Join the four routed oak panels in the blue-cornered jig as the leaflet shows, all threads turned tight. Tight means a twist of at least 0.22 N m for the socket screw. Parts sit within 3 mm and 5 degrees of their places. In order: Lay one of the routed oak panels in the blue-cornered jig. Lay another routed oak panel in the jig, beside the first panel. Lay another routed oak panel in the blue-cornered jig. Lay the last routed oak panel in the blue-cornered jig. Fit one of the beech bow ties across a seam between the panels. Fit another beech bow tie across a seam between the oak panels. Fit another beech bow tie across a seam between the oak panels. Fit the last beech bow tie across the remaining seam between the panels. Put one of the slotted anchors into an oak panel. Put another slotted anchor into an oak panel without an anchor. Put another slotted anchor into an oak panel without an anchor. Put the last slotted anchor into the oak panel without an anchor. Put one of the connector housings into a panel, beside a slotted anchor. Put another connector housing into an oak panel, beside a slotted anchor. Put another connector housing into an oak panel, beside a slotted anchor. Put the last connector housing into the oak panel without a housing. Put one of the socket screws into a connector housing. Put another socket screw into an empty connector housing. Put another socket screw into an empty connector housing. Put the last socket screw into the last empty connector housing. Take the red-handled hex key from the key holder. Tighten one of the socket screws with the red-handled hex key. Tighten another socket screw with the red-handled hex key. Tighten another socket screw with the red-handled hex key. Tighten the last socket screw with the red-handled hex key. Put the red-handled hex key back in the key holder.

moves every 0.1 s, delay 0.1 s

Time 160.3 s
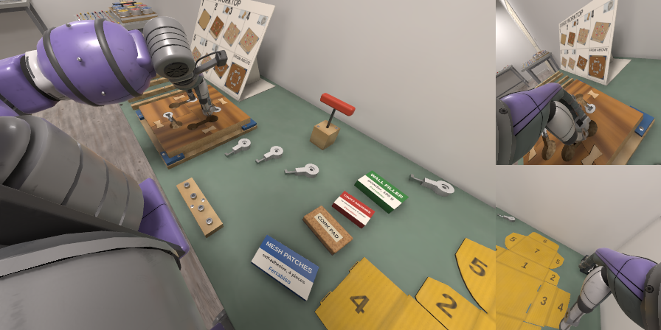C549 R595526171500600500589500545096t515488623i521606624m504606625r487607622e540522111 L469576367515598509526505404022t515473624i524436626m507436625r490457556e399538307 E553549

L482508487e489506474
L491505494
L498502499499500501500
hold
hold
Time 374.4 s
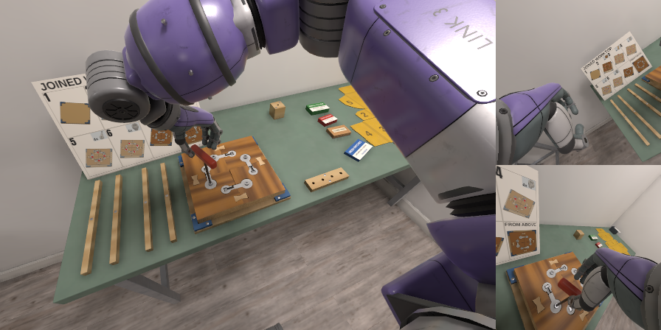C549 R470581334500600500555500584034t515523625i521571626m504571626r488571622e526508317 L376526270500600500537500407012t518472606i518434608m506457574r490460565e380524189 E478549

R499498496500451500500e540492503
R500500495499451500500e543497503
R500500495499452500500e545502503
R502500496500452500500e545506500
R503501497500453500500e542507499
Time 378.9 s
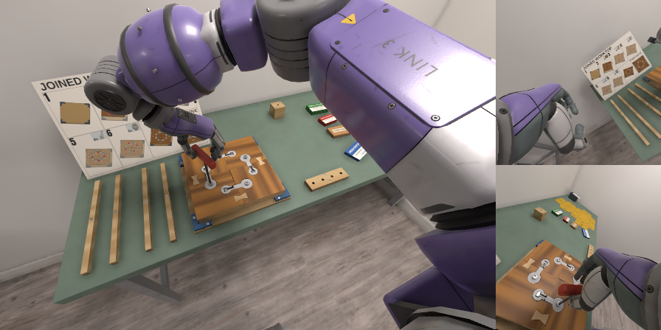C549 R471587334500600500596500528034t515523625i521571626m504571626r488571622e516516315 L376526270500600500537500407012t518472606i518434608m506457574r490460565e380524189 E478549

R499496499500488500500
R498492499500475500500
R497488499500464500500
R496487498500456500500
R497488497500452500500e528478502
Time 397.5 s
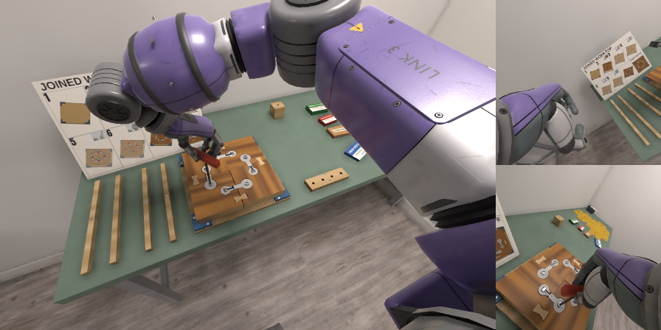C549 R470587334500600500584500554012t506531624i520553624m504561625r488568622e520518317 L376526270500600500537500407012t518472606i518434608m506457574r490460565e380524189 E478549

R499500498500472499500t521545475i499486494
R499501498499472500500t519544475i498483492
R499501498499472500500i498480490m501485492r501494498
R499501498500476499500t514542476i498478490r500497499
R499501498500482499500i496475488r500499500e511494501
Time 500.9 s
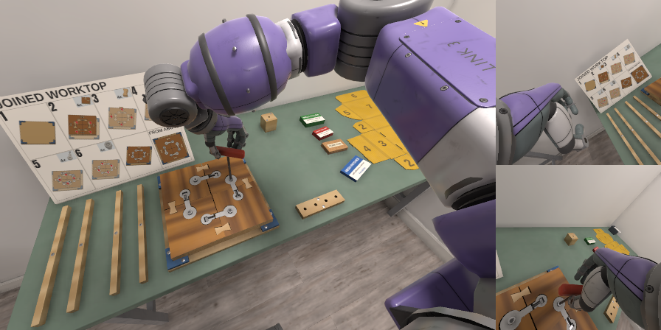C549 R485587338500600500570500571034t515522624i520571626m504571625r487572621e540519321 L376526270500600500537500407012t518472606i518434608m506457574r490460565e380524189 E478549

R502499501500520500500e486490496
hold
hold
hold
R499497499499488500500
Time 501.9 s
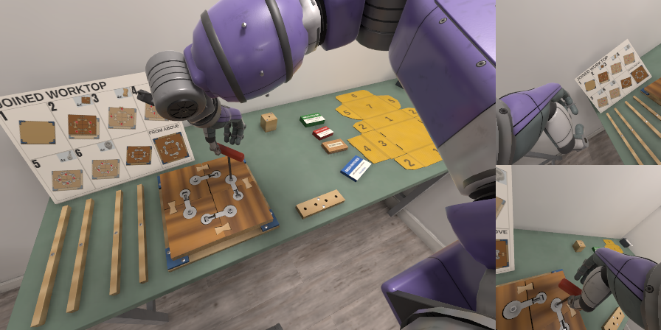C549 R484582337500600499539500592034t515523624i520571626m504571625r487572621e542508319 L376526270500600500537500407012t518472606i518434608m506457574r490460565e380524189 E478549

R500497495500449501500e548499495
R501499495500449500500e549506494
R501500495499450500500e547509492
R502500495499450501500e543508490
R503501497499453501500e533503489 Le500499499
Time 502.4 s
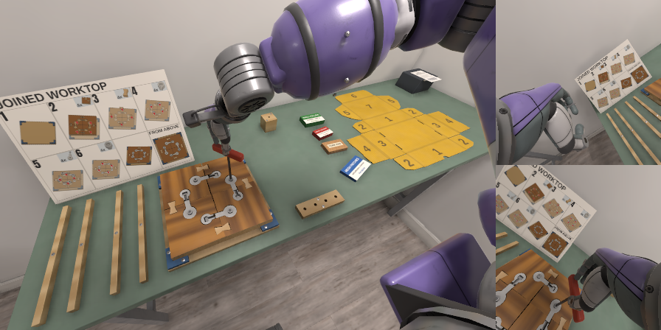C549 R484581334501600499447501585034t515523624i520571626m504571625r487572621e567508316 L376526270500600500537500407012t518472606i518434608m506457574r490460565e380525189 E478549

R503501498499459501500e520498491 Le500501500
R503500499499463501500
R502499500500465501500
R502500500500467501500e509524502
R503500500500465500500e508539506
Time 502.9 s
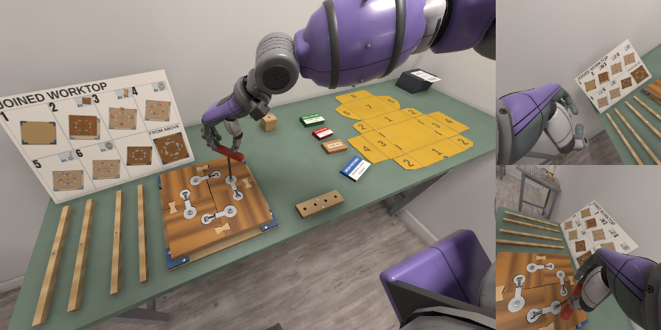C549 R485581333500600500404500527034t515523624i520571626m504571625r487572621e578510312 L376526270500600500537500407012t518472606i518434608m506457574r490460565e380525189 E478549

R505501500500461500500e500542508
R505500500500456500500e490532509
R504500500500452500500e476520512
R503501501500450500500e467512513
R503502502500456500500
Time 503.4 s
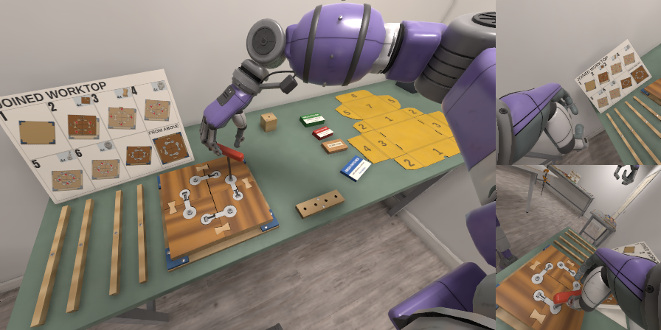C549 R488580333500600499413500450034t515523624i520571626m504571625r487572621e575527317 L376526270500600500537500407012t518472606i518434608m506457574r490460565e380524189 E478549

R502504502500464500500
R502508502500476500500
R501512501501488500500
R500513500501494499500
R500512500e496501501
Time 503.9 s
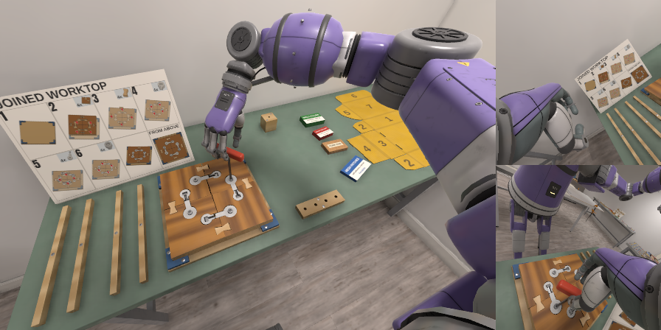C549 R489584334500600499447499415034t515523624i520571626m504571625r487572621e562531321 L376526270500600500537500407012t518472606i518434608m506457574r490460565e380524189 E478549

R500508500
hold
hold
hold
Rt500502501i501496500m500497500r500498500
Rt500504501i501493500m500494500r500496500
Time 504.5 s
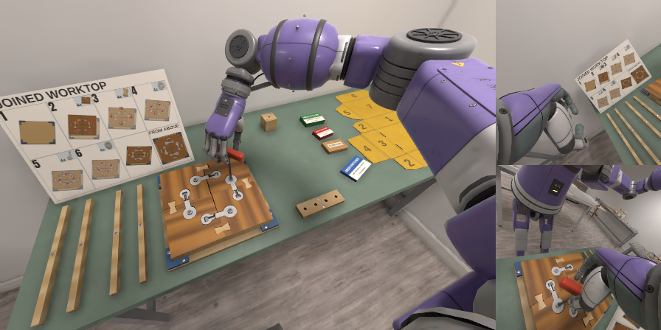C549 R489587333500600500448500415034t515523624i520571626m504571625r487572621e561531321 L376526270500600500537500407012t518472606i518434608m506457574r490460565e380524189 E478549

Rt500505500i500493500r500496500
Rt500507500i500493500m500494500r500496500
Rt500506500i500493500m500494500r500496500
Rt500505500i500493500m500494500r500496500
Rt500501499i500497499m500494499r500496500
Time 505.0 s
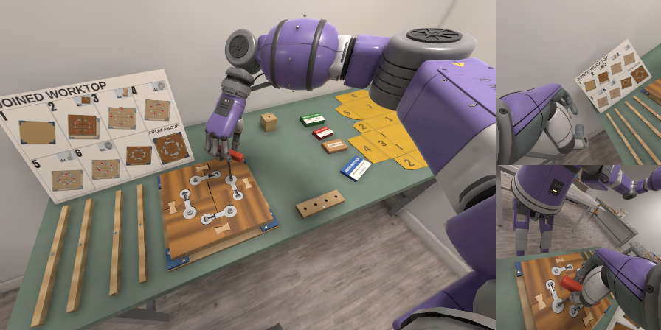C549 R489587333500600500447500415017t515530625i521560626m504562626r487565621e561531321 L376526270500600500537500407012t518472606i518434608m506457574r490460565e380524189 E478549

Rt500503499i500496499m500499500r500495500
Rt501519494i499490496m501497498r500490500
Rt503534486i499481492m501493496r500491500
R500500500500502500500t506544477i498474488m501488494r501494498
R499500500500511500500r502493497
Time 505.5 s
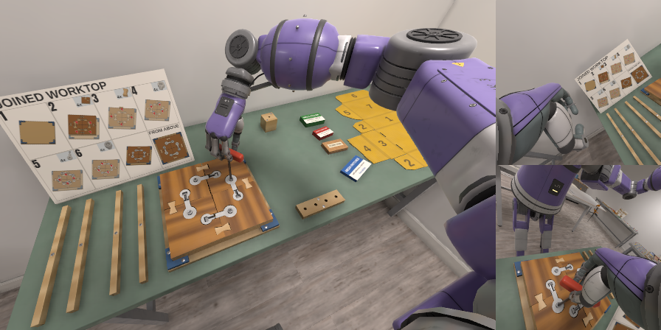C549 R489587333500600500447500415013t516531624i523558626m504559625r487558622e561532321 L376526270500600500537500407012t518472606i518434608m506457574r490460565e380524189 E478549

R499501499500522500500t504542478r501492497
R498501498500537500500i498473487r501494498e532495491
R497501498500548500500
R496501498500548500500
R496501499500544500500e522480490
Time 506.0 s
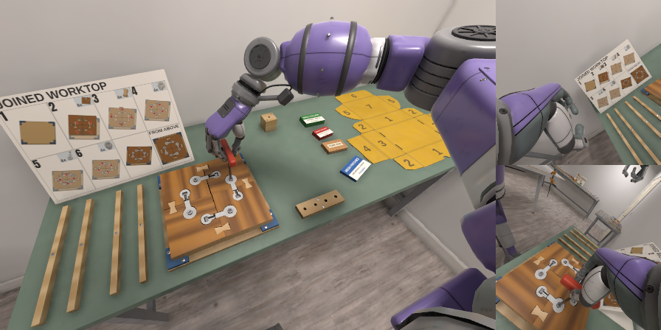C549 R487587333501600499408501461012t517532624i520559626m504558624r488556621e573530317 L376526270500600500537500407012t518472606i518434608m506457574r490460565e380524189 E478549

R496501500501541500500
R497501500501538500500
R498501500500536500500
R497502501499536500500e498503501
R497502502500540500500e495515504
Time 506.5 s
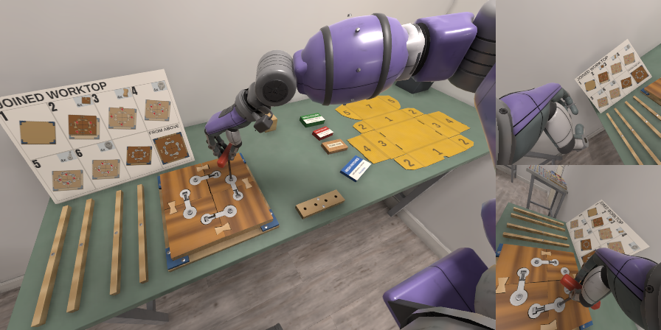C549 R485587333501600500405501532012t517532624i520559626m504558624r488556621e580520314 L376526270500600500537500407012t518472606i518434608m506457574r490460565e380524189 E478549

R497501503500545500500t502541478m500491496
R497501504500547500500
R497501504500545499500
R498501503500538499500r501492497e468500511
R499501503500533499500i500475488r501490496
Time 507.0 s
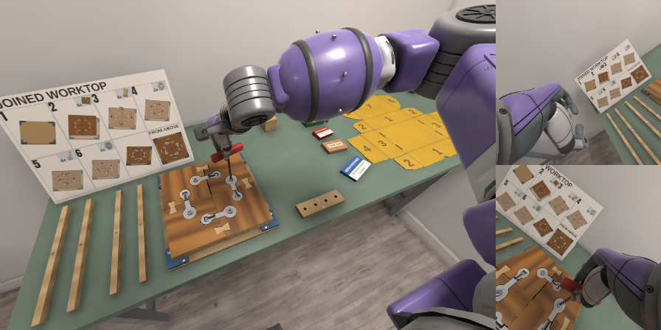C549 R484587335500600499457500590012t512531624i520557626m503559625r488561623e571525318 L376526270500600500537500407012t518472606i518434608m506457574r490460565e380524189 E478549

R500501503500528499500t509542478i500477488
R501501502500525499500i500479489r501488495
R500501501500521500500e481499504
R500501501500517500500t513544478i500481491
R501501501499511500500
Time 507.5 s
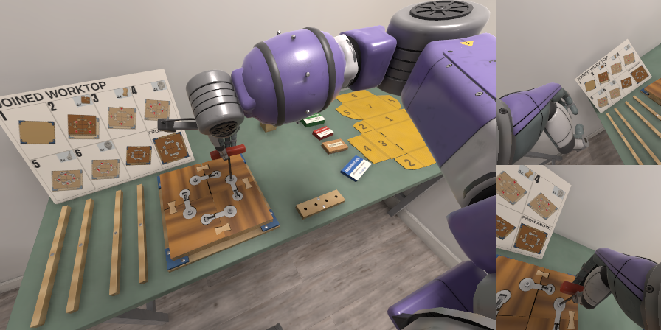C549 R484587336500600500500500600012t508530624i520554624m503560625r488564623e558525321 L376525270500600500537500407012t518472606i518434608m506457574r490460565e380524189 E478549

Rt516544478i500482491r500487494
hold
hold
R500501500500505500500t518544478r501488495
R500501501500508500500
R501501501500510499500t519545477i501483492r501489495
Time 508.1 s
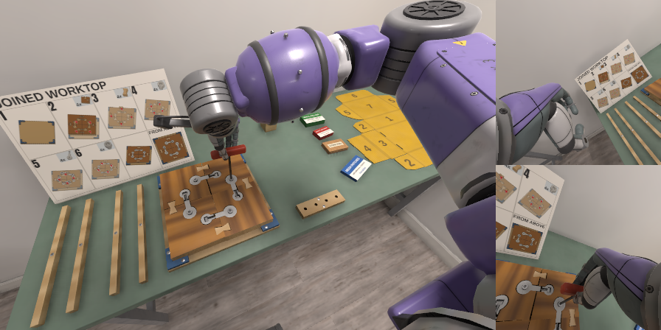C549 R484587336500600500507501600012t507530624i519554624m503560625r487565622e556525321 L376525270500600500537500407012t518472606i518434608m506457574r490460565e380524190 E478549

R501501501500510500500
R501501501500507500500t521545476r500489495
hold
Rt524546476r499489496
hold
hold
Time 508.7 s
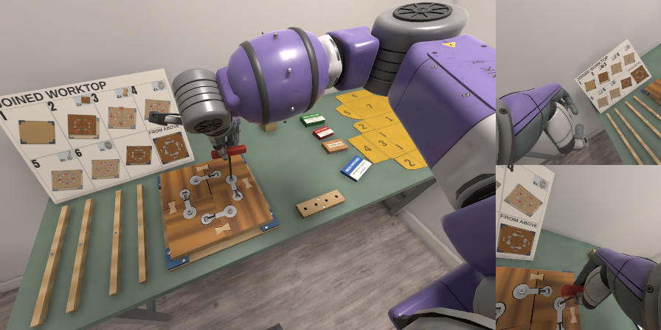C549 R484587336500600499517501599012t506530624i517553624m503560625r488567621e554525322 L376525270500600500537500407012t518472606i518434608m506457574r490460565e380524190 E478549

R500500499500489500500
R500500498500476500500e522496497
R501500497501472500500
R501500497501472500500
R500500497500472500500t519544475i502478490m501490496r501494498
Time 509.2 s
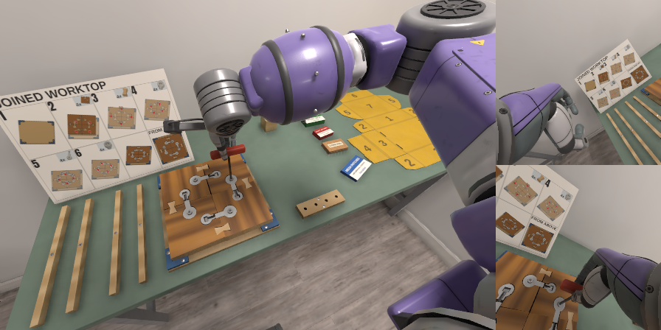C549 R484587335500600500482500598012t513531624i517557625m503560625r487562620e561524320 L376525269500600500537500407012t518472606i518434608m506457574r490460565e380524190 E478549

R500500498500473500500t517543476i502476489e524499493
R501500498500477500500
R501500498500482500500t508540478
R500500498499489501500t504540478i495473487r500500501
hold
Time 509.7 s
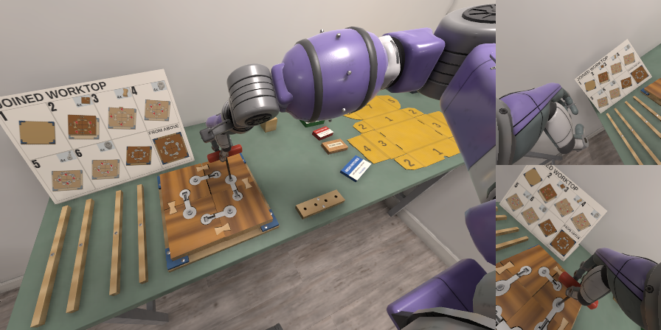C549 R484587334500600500442500582010t525533624i524560627m504557624r488557618e573525317 L376526270500600500537500407012t518472606i518434608m506457574r490460565e380524189 E478549

Rt501540479
hold
Rt501539479i497472487r501499500
hold
R500500500500500499500
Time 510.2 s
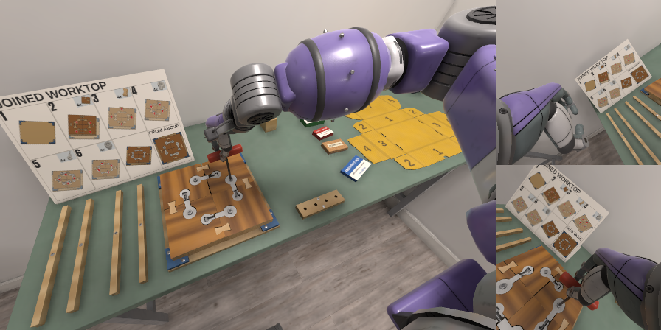C549 R484587334500600500441500581010t523534624i522560626m504557624r488557620e574525317 L376526270500600500537500407012t518472606i518434608m506457574r490460565e380524189 E478549

R500501499500495499500t500539479r500499500
R501500499500491500500
R501499499499493500500
R501498499499496500500
R500496500499497500500t499539479r500499500
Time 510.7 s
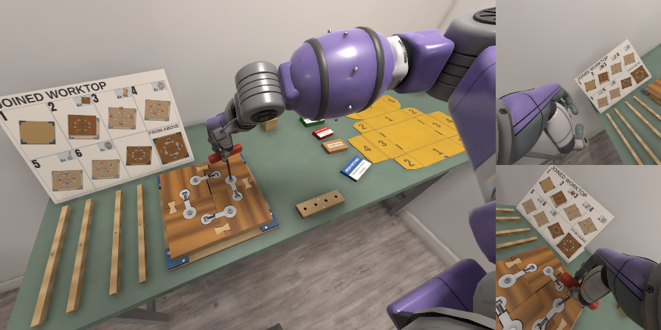C549 R484587334500600500434500575010t523534624i522560627m504558625r488556620e575525316 L376526270500600500537500407012t518472606i518434608m506457574r490460565e380524189 E478549

R500495500500497500500
R500495500500497500500
Rt498539480r500498499
R500498500500499500500
hold
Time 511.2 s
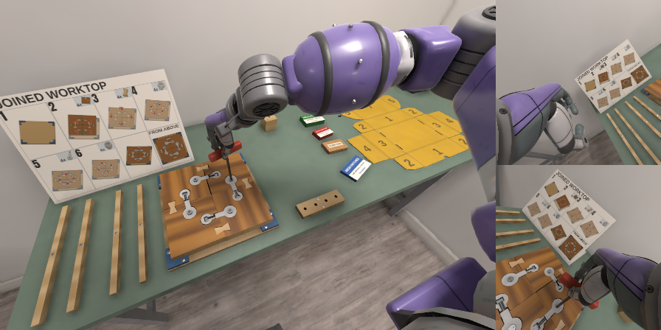C549 R484585334500600500430500572011t521534624i522561627m503558625r488556620e576524316 L376526270500600500537500407012t518472606i518434608m506457574r490460565e380524189 E478549

hold
Rt497539480r500497499
hold
hold
R501493501
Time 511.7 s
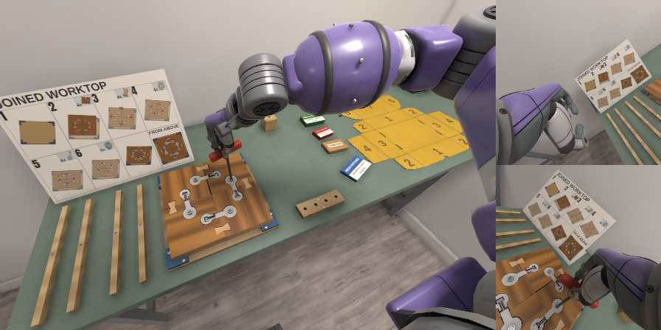C549 R484585334500600500430500571011t520534624i522560627m503559625r488557620e577524316 L376526270500600500537500407012t518472606i518434608m506457574r490460565e380524189 E478549

R505487504t497539480r501496498e504491497
R516486514499501500500e515491492
R528490526499502501500e525497487
R537492536499502501500t496539480
R541496542499503501500
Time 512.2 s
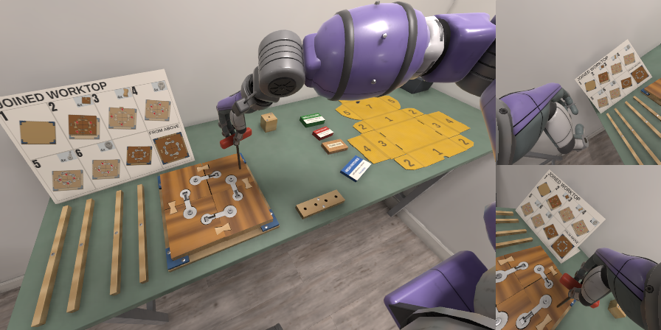C549 R493579342499600499431500573011t519533624i522560626m503559625r488557620e583522312 L376526270500600500537500407012t518472606i518434608m506457574r490460565e380524189 E478549

R539495548499503501500
R535495550499503501500
R529495554499503501500
R525495556500504501500e491498506
R520495557500503500500
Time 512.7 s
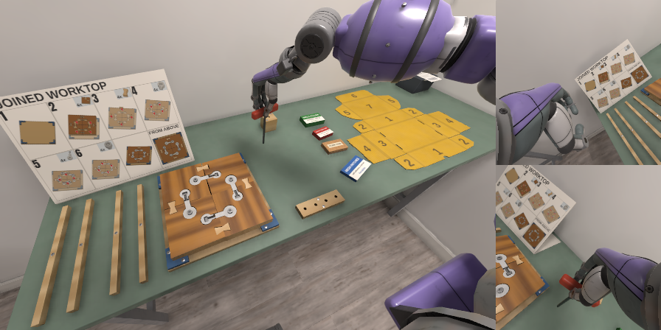C549 R512577369497600496436501577012t518533625i522560626m503559625r488558620e590524308 L376526270500600500537500407012t518472606i518434608m506457574r490460565e380524189 E478549

R515494558500503500500t496539479i497473487
R509496557500503501500
R504496556500503501500
R500498545500502500500
R498500533500502500500i497475488m501489495r501492497
